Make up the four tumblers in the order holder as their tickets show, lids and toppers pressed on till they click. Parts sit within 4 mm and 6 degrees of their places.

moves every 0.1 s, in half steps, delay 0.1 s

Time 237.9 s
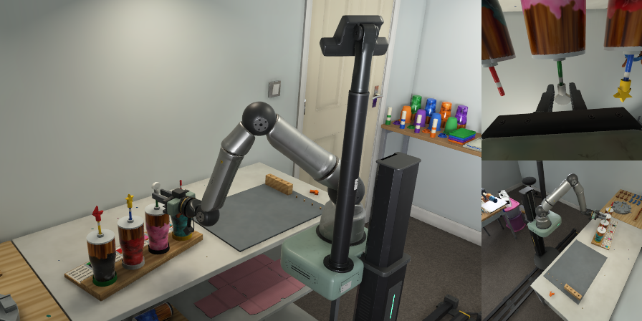C522 R434682619421500561439500421028e517599580

R517418493
R519404514496506499500
R531414531489514498500
R551456553483524495500
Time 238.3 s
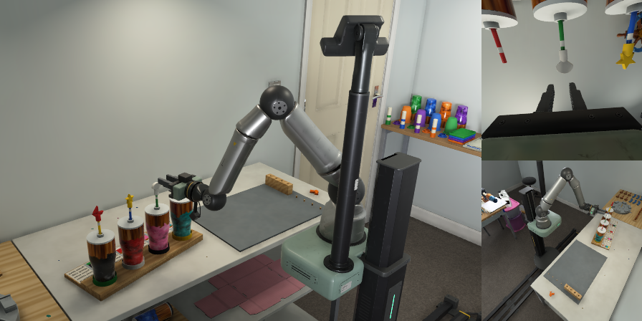C522 R438665620423502564436499423028e528588581

R570502572476534493500
R577526580474536493500
R579532580474536495500
R579534578474538493500
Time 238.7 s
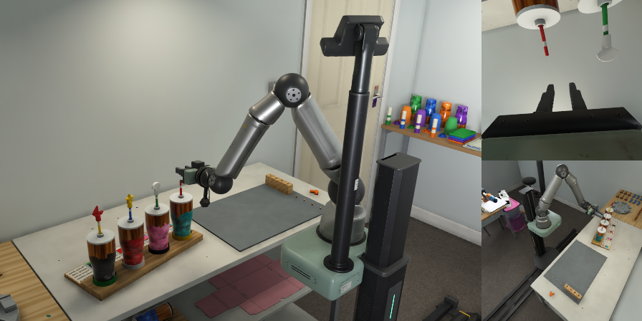C522 R456666638444520580417489445028e539580588

R579534576474538493500
R579534576474536493500
R579532576474536493500
R581532576474536493500
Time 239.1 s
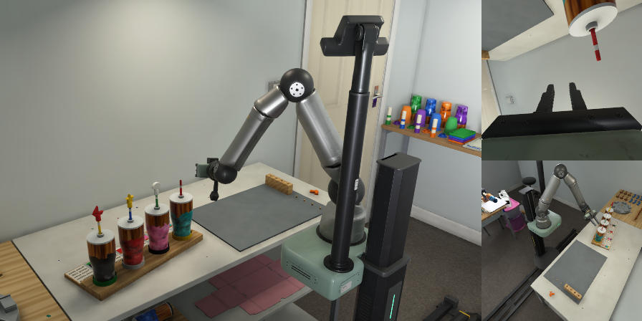C522 R471673652466537586406485469028e542578592

R580534574474536493500
R580532572474536493500
R580532572474536493500
R580532572474536493500
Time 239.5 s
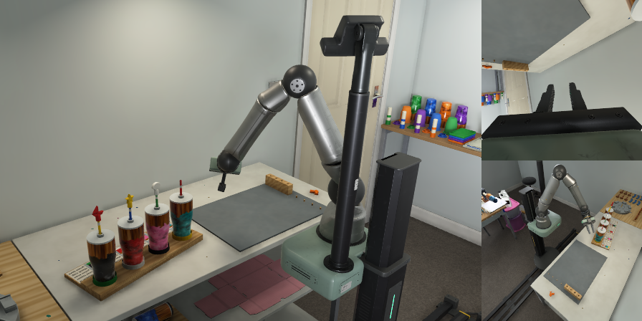C522 R491681671495557582401488503028e545577600

R579532570474536493500
R579530568474536493500
R579530568476536495500
R577530568478536500500
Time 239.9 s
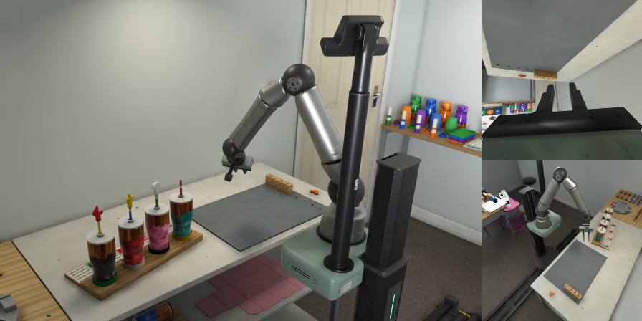C522 R506687684516570570404494528028e546577607

R575530568479534506500
R573530569482534514500
R573530569486536521500
R571528567488536523500
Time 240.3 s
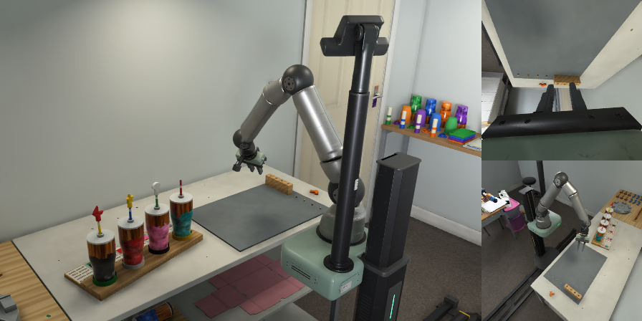C522 R523694699527581552416494554028e546580620

R571528567488536523500
R569530570486536523500
R569530570486534523500
R569528570488534523500
